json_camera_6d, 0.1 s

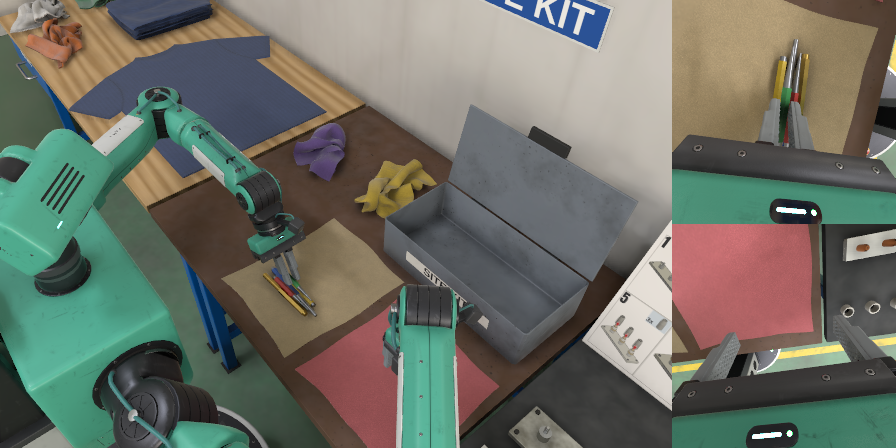R 130 267 935, 2 70 71, 62 55 -55, 110. L -98 115 1238, 29 86 42, -78 46 -42, 11. Base. Camera 1012, -2 -70 -71
{"right": {"position": [0.130, 0.267, 0.935], "rotation": [0.781, -0.455, 0.427, 0.624, 0.551, -0.554], "gripper": 0.110}, "left": {"position": [-0.098, 0.115, 1.238], "rotation": [0.551, 0.206, -0.808, -0.783, 0.462, -0.416], "gripper": 0.011}, "base": [0.000, 0.000, 0.000]}

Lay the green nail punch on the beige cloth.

{"right": {"position": [0.130, 0.267, 0.935], "rotation": [0.781, -0.456, 0.426, 0.624, 0.550, -0.555], "gripper": 0.110}, "left": {"position": [-0.098, 0.121, 1.241], "rotation": [0.546, 0.209, -0.812, -0.788, 0.457, -0.412], "gripper": 0.005}, "base": [0.000, 0.000, 0.000]}
